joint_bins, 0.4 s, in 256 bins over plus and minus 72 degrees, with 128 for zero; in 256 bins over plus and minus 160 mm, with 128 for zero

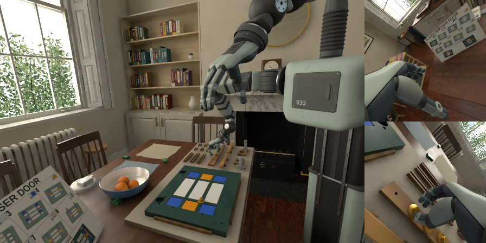R joints 92 59 -37 112 -58 50 -35, 161 -534 63, -1 0 -100, 65 -76 -1, 21, tips 13 23 104, 20 56 106, 5 56 105, -8 34 55. L joints 157 0 30 95 29 -25 3, 554 71 484, 0 0 -100, -100 0 0, 81, tips 13 10 103, 18 -89 104, 3 -89 105, -11 -90 102. Torso joints 823. Base. Camera 802 386 539, -42 -88 -23, -90 44 -6

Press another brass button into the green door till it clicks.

123 131 135 124 131 128 128 36 128 131 129 128 122 128 128 124 128 128 128 128 128 128 128 128 128 128 128 255 128 128 128 128 128 128 128 128 128 128 128 128 128 128 128 128
